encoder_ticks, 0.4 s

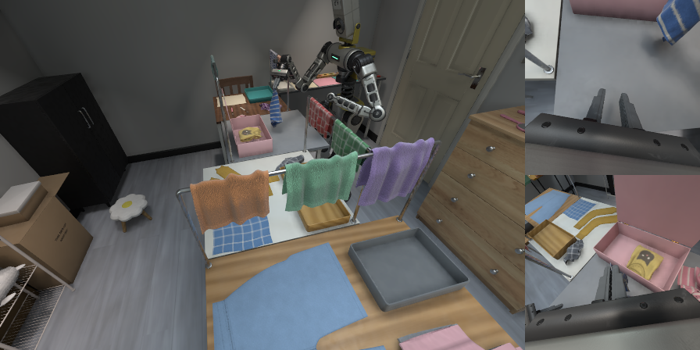R joints 39 -3 -21 106 29 -93 -8, 523 16 1106, 53 57 -63, 73 -68 0, 2. L joints -13 41 -31 140 4 -75 39, 321 169 890, 58 -13 -81, -22 -98 0, 26. Torso joints 485. Base. Camera 883 1452 1583, -12 -76 -64, -98 21 -6
2493,2019,1806,3260,2383,995,1959,2,1901,2515,1693,3643,2093,1198,2489,26,485,0,0,2048

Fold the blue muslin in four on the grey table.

2431,2028,1771,3331,2350,981,1990,3,1901,2515,1693,3643,2093,1198,2489,26,485,0,0,2048
